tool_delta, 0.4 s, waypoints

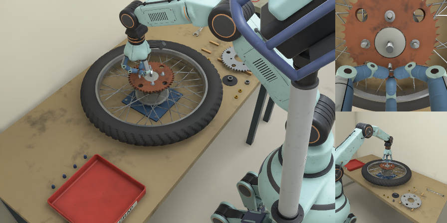R -113 925 1009, 0 100 1, -36 1 -93, 11, tips 0 -13 133, 12 7 132, -12 7 133. Base. Camera 1083, -1 75 66, 100 1 0

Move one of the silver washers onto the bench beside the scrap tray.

R570620479499500531489t500504498i495498497m504497497 B500500500
